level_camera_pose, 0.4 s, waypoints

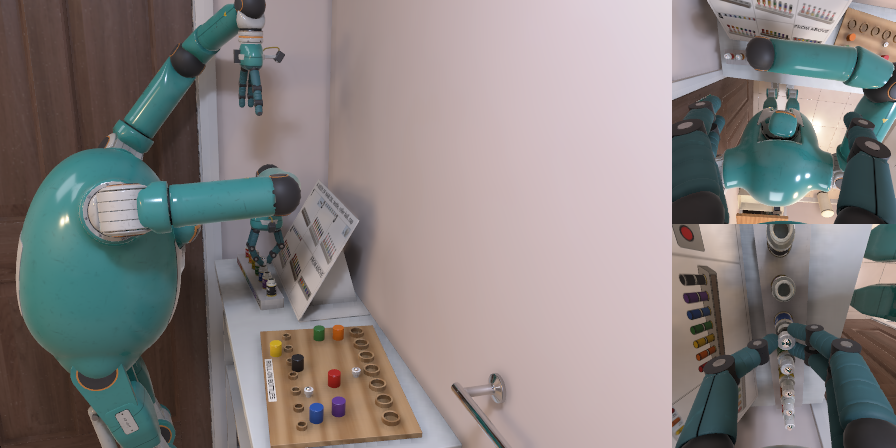R -185 629 1568, -7 100 -2, -94 -7 -34, 7, tips 0 -13 144, 12 12 146, -12 11 146. L -202 195 1502, 0 100 0, 33 0 -94, 126, tips 0 75 145, 12 -74 147, -12 -74 147. Base. Camera 723, 1 32 95, 100 -3 0
R454657642493600498406493466007t500500500i500500500m500500500 L449549625500600500533500406126t500500500i500500500m500500500 B500500500

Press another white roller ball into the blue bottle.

R454661642493600498406493466000t500517492i500485493m500485494
